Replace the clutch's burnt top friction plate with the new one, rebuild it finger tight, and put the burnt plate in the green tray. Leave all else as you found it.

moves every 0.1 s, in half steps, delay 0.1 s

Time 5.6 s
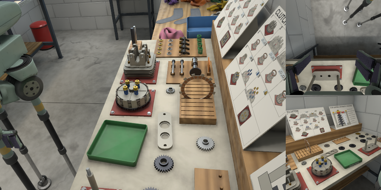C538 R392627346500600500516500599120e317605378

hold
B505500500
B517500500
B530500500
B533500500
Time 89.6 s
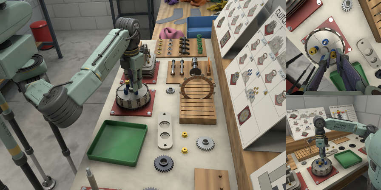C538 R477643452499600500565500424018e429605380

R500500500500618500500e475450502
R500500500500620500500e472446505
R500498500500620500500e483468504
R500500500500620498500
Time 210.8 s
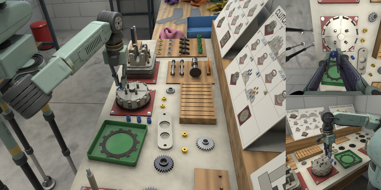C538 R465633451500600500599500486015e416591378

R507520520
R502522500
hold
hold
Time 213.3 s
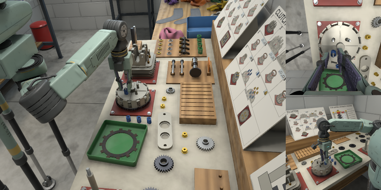C538 R467644454500600500599500486025e421599377

R503474455
R505510431
R507538413
R506546411
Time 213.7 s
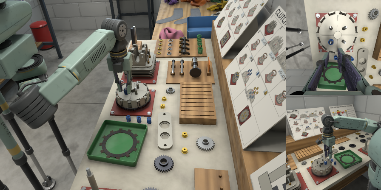C538 R468643440500600501599500486025e413603371

R503552429
R503564455
R500560482
R499546496
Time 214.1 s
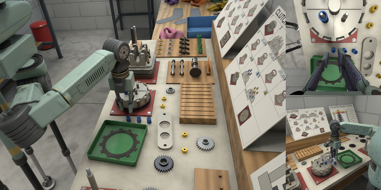C538 R468655429500600501599500486025e406612365

R500526500
R500510500
hold
R500500500
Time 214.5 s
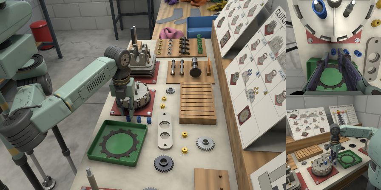C538 R468659429500600500599500486025e406613365

hold
R502506500
R502514500
R500520500
R500520500
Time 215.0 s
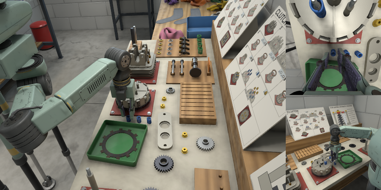C538 R468661429500600500599500486025e406614365

R500516500
hold
hold
R500498500500500500475
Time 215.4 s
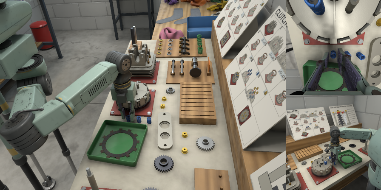C538 R468663429500600500599500486025e406615364

hold
hold
hold
hold
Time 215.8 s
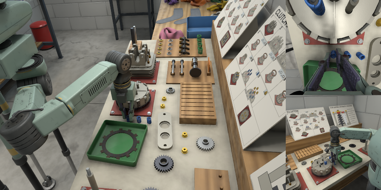C538 R468663429500600500599500486016e406615364

hold
hold
hold
hold
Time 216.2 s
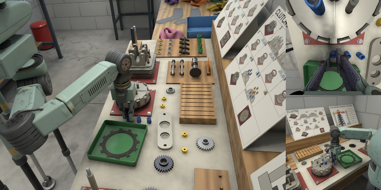C538 R468663429500600500599500486016e406615364

hold
R500484500
R500466500
R500444500
R501428502e497450512
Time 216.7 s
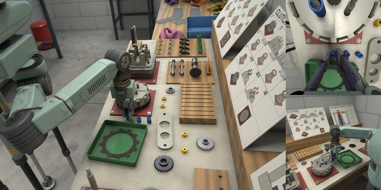C538 R468658429500600500599500486015e406612365

R503420511e503440519
R508424527
R519438558
R527454583
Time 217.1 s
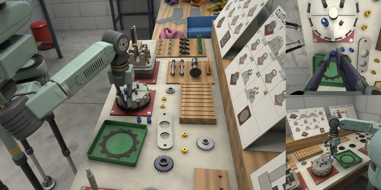C538 R469644432500600500599500486015e408603368

R531462600
R530466602
R530472596
R525484582
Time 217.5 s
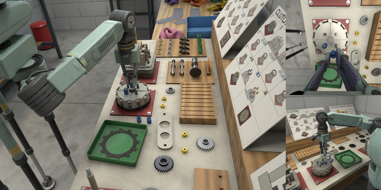C538 R475635452500600500599500486015e423593381

R516504551
R505524520
R501520502
R500508498
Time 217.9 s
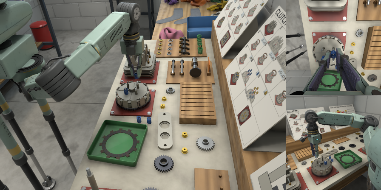C538 R479635463500600500599500486015e431591389

hold
hold
R500510500
R500518500
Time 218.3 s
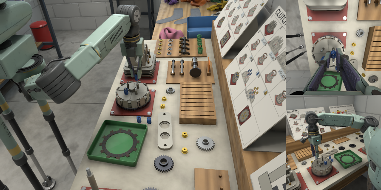C538 R479636463500600500599500486015e431592388

R500524500
R500526500
R500530500
R500532500
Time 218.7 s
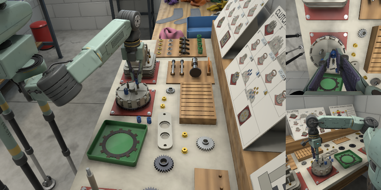C538 R479641463500600500599500486015e431593387

R500526500
R500518500
R500510500
hold
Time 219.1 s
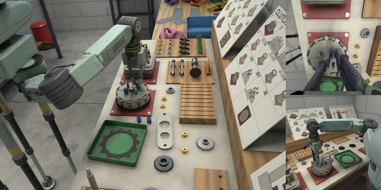C538 R479647463500600500599500486015e432596386

hold
R500500500500500500510
R500500500500500500509
hold
hold
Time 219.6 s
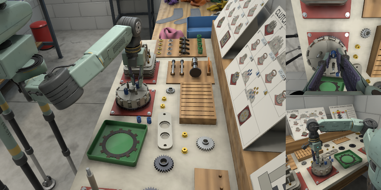C538 R479647463500600500599500486025e432596386

R500494500
R500480500
R500464492
R499452477
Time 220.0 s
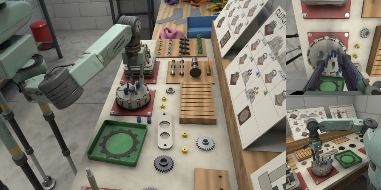C538 R479645463500600500599500486025e432595387

R501466453
R500498426
R500522409
R500530401
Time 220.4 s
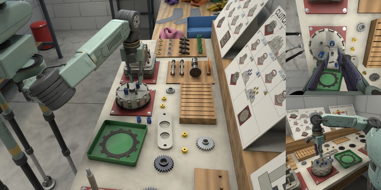C538 R479639454500600500599500486025e426595382

R498532407
R498536407
R500546426
R501560455
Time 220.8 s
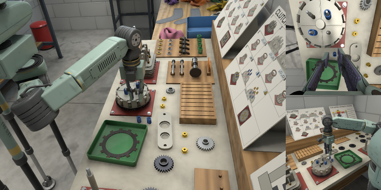C538 R479646433500600501599500486025e415603372

R501560480
R500546494
R500528500
hold
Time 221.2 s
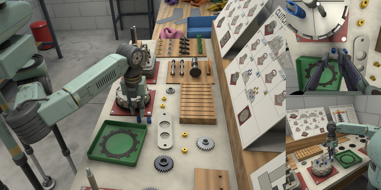C538 R479657427500600500599500486025e411609368

hold
hold
R500498500500528500500
R500496500500556500500
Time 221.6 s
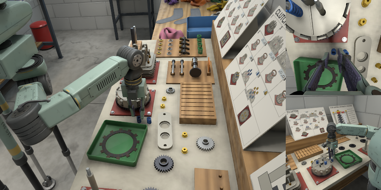C538 R479659427500600500599500486025e411610368

R500496502500576500500
R501498502500588500500
R502502500500594500500
R502502500500596500500
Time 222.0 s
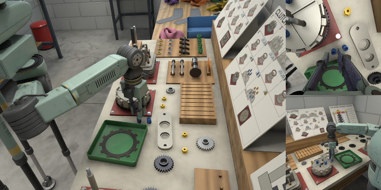C538 R479658427500600500573500431025e410603369

R502500500500594500500e496494499
R502500500500592500500
R501502502500584500500e498492501
R500502502500574500500e503510497
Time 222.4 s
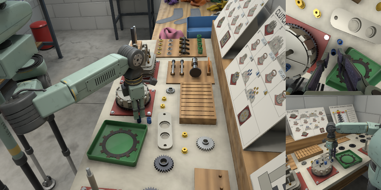C538 R479659427500600500521500402025e410601370

R500502500500544500500
hold
R500500500
Re500506498
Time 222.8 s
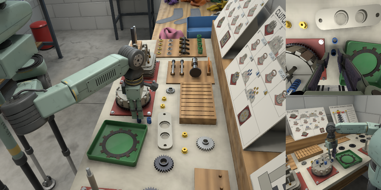C538 R480659427500600500486500401025e410602370

hold
hold
R500508498
R499518498
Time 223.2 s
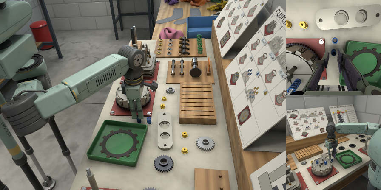C538 R479659427500600500486500401025e410602370

R499522498
R500520500
hold
R500504500
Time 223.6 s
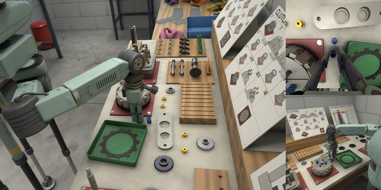C538 R479663427500600500486500401025e410604369

hold
R498500500500500500475
hold
R500500500
hold
